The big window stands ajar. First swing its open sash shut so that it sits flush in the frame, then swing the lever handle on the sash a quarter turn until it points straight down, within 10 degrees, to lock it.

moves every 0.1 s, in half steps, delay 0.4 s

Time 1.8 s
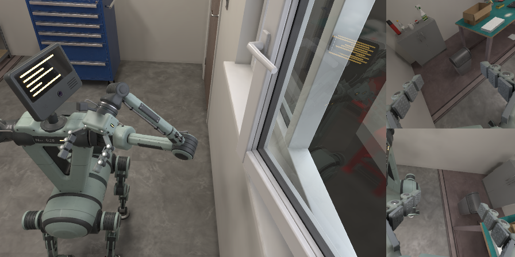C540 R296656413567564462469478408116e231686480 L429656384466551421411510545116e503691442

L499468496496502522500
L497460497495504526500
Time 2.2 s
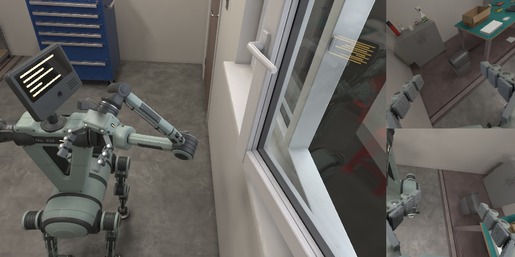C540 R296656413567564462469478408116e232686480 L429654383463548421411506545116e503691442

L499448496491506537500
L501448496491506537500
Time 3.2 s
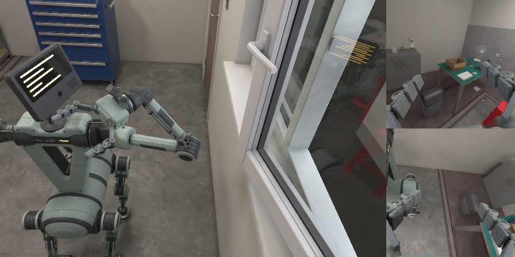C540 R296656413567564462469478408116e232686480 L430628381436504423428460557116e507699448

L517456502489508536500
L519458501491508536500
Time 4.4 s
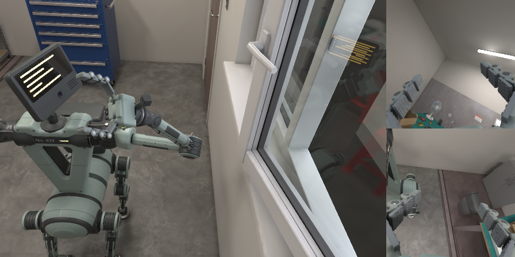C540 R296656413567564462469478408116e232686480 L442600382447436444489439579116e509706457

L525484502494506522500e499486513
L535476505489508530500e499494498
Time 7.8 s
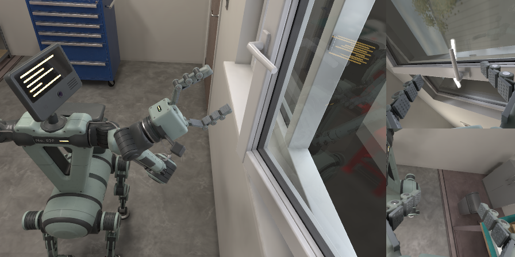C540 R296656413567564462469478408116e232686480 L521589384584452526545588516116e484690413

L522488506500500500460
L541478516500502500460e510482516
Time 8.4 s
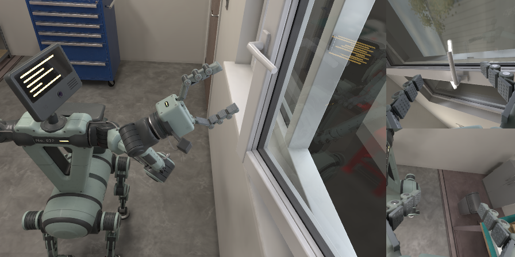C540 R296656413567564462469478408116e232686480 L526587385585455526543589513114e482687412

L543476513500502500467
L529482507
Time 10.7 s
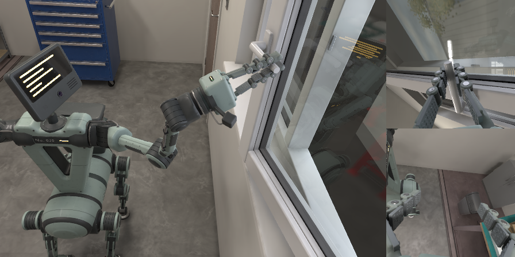C540 R296656413567564462469478407116e232686480 L549576393586455523544589512015e484677419

L566498513500516500500
L546498508500512500500e510490520
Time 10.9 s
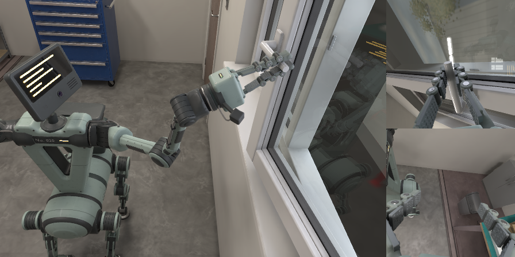C540 R296656413567564462469478408116e232686480 L556576395587455518544589509015e486678421

L530498504500508500500e507492517
L522500504500506500500
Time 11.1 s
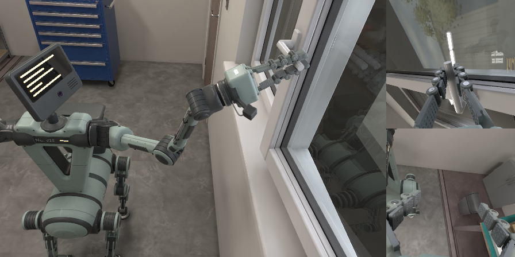C540 R296656413567564462469478408116e232686480 L566576397588455511545589506015e489678424

L518502506
L516506506498502501500
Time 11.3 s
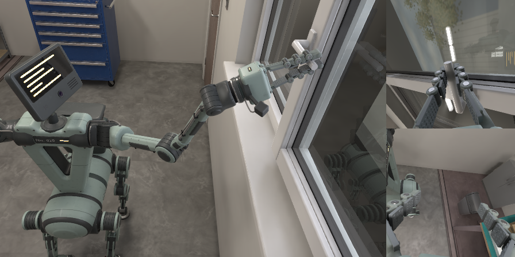C540 R296656413567564462469478408116e232686480 L573576398589455506545589503015e491677426

L515510508
hold
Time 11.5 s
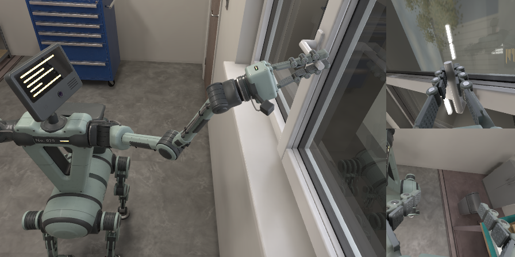C540 R296656413567564462469478408116e232686480 L576576399589455503545589502015e491676428

hold
L519518507502500501500
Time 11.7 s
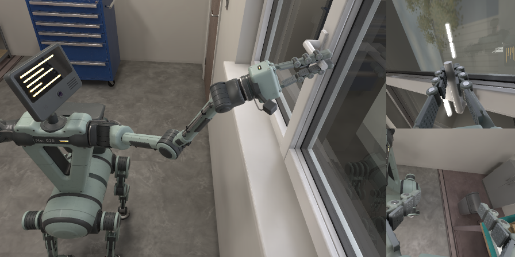C540 R296656413567564462469478408116e232686480 L578576399589454502545589502015e492676429

L525526508509500502500
L532542510518498506500
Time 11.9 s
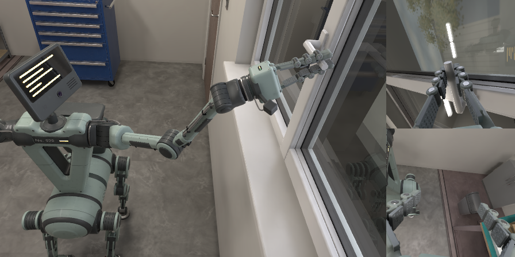C540 R295656413567564462469478407116e232686480 L578576399589454502546589502015e492676429

L537558515529496507500
L538564519535496507500
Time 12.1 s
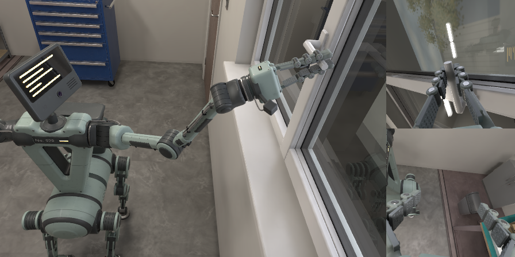C540 R295656413567564462469478407116e232686480 L578576399589453502546589502015e492677429

L537564523537494509500
L539562529537492509500
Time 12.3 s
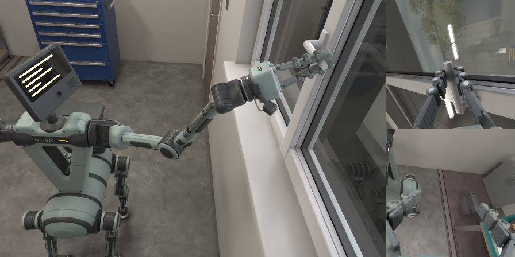C540 R295657413567564462469478408116e232686480 L578576399588452499548588504016e493678430

L538560533537492509500
L537558538537492509500
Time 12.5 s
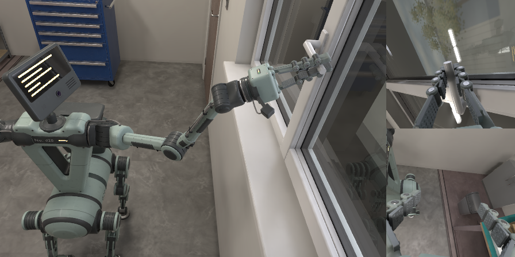C540 R294657413567564462469478408116e232686480 L578579399587452493548586514015e496682432

L536556542536492509500
L535552546535492507500e523520554
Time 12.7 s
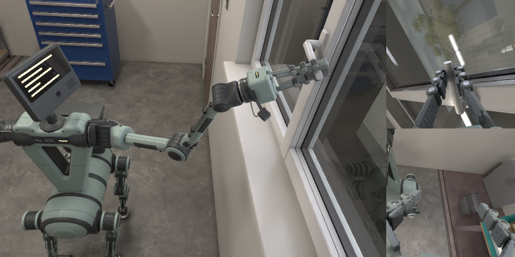C540 R294657413567564462469478407116e232686480 L578582400588454486548584526015e499686436

L534550549535492507500
L533548553535492507500
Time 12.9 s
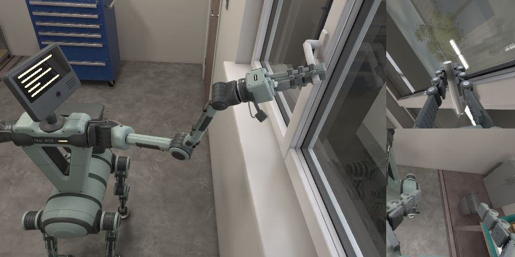C540 R294657412567564462469478407116e232686480 L578585401588456480548579538015e502689440

L531546556537492507500
L530542558535492507500
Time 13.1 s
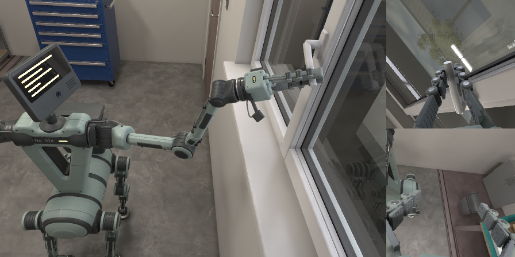C540 R295657412567564462469478407116e232686480 L578588402588459475548574548015e504691444

L529540561535490505500
L527536563535490505500
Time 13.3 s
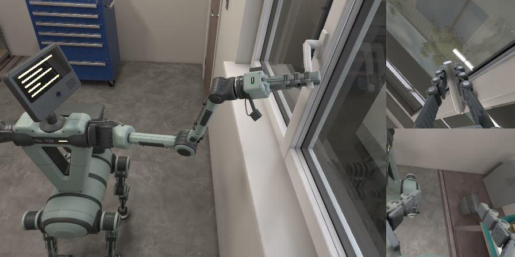C540 R295657412567564463469478407116e232686480 L578591404588463470548566558015e506693449

L526534566535492505500
L524530568535492505500
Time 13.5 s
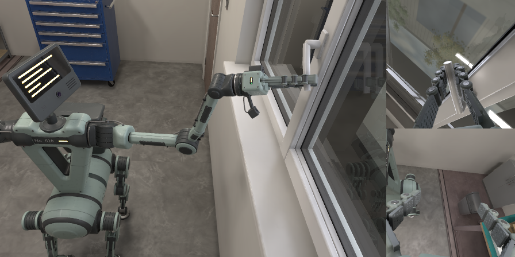C540 R295657412567564463469478407116e232686480 L578594407588469464548555568015e507693453

L522528569535492505500
L521526571534492503500
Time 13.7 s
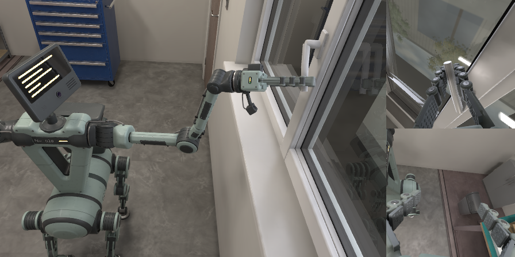C540 R295657412567564463469478407116e232686480 L578595409588473461547548574015e507693454

L520522573534492503500
L518520576532492504500
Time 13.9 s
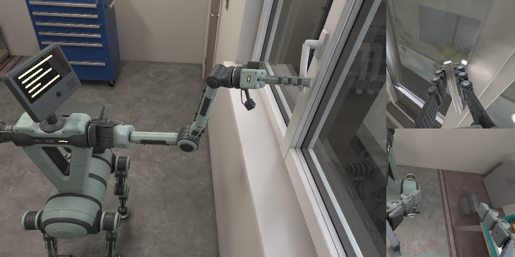C540 R295657412567564463469478407116e232686480 L578597412588479458547537580015e507693455

L518516574530492504500
L516514568524492504500
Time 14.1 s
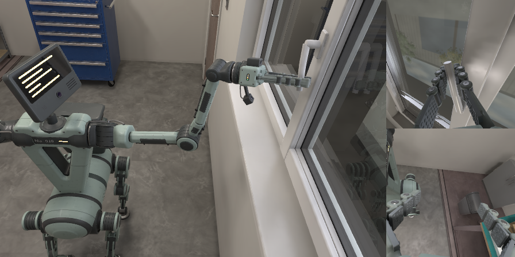C540 R295657412567564463469478407116e232686480 L578599415588485456547526584015e507691455

L517512562515492502500
L516510554
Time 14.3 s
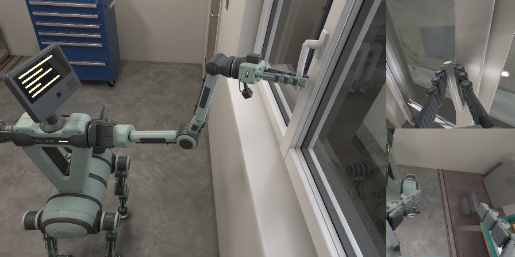C540 R295657412567564463469478407116e232686480 L577599418589491454547514587015e507689455

hold
L517510547499494502500
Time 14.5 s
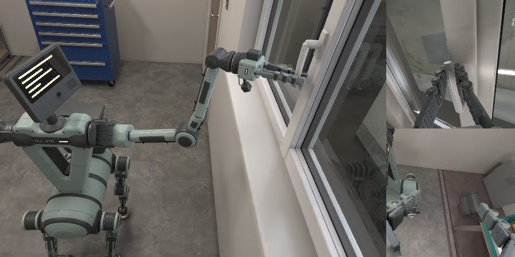C540 R295657412567564463469478407116e232686480 L577600421589497454546504589015e506686454

hold
hold
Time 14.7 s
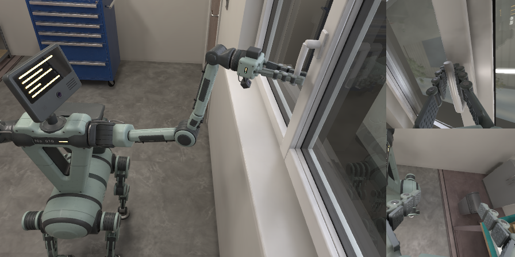C540 R295657412567564463469478407116e232686480 L577600422589499454546499589015e505684454

L511506534499494502510e503502512
L508504521
L505500511
L501498504499496502522
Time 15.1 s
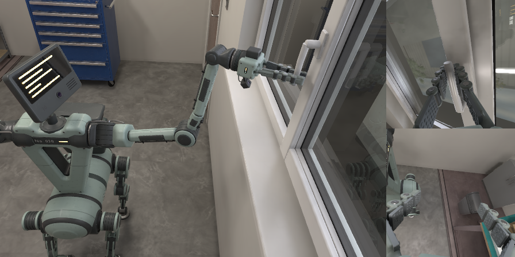C540 R295657412567564463469478407116e232686480 L577600422589499455545499589015e505684454

L501498502
hold
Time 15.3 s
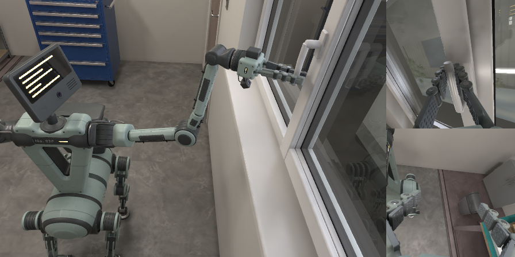C540 R295657412567564463469478407116e232686480 L577600422589499455545499589015e505684455

hold
L498502499500500500504
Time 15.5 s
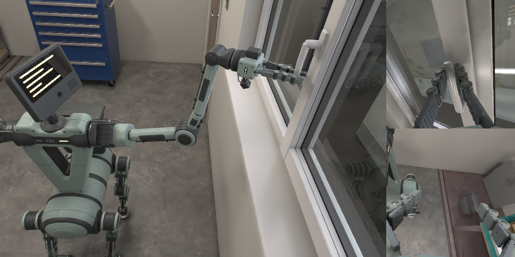C540 R296656413567564462469478407116e232686480 L577600422590499456544500590017e505684454

L491500505
L480500510502500499519
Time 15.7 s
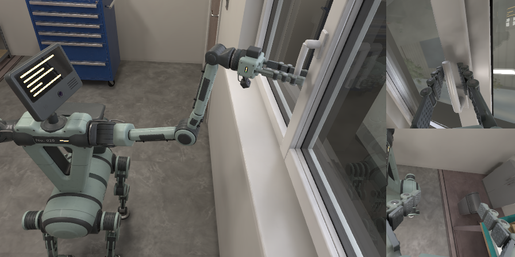C540 R296656413567564462469478408116e232686480 L578600423590500457543500590037e505683454

L461500517
L442498524500500500532
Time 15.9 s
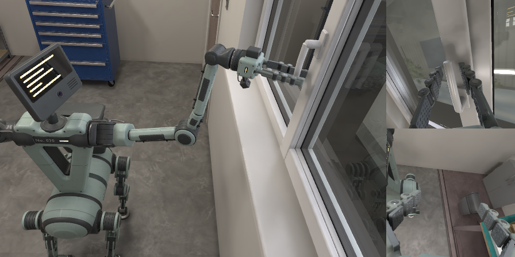C540 R296656413567564462469478408116e232686480 L577600422590500457543500590039e505683454

L426494524
L414492521501500502527
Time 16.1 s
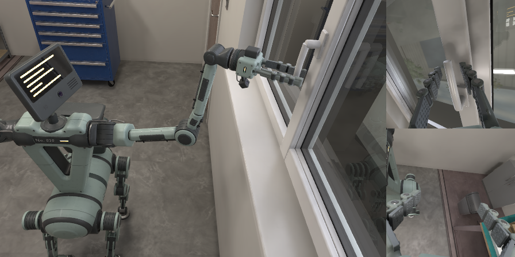C540 R296656413567564462469478408116e232686480 L576600423590500457543500590043e505683454

L418488512
L430486502501500502532e492478492
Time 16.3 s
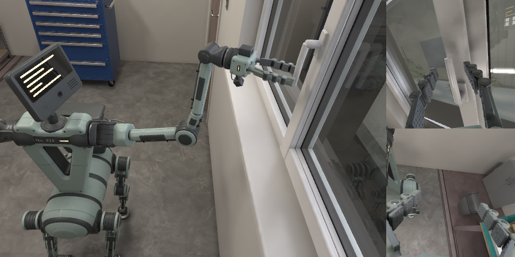C540 R296656413567564462469478408116e232686480 L571600425590500457543500590064e505684454

L451488496
L473492499
